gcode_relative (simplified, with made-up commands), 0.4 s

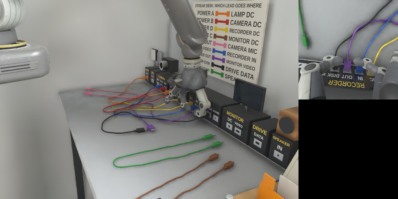R 595 -258 897, 7 -2 -100, 21 98 -1, 28, tips 0 -27 159, 30 125 157, 0 24 161, -30 120 161. Base. Camera -112 -824 1267, 62 71 -34, 75 -66 0

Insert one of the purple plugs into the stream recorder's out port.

G91 G1 X-1.6 Y0.8 Z-0.1 A0.0 B-0.4 C-0.6 S25.3
M100 (thumb) 0.0 1.5 -1.2
M100 (ring) 0.0 -4.1 4.8
M100 (base) -0.1 0.0 0.0
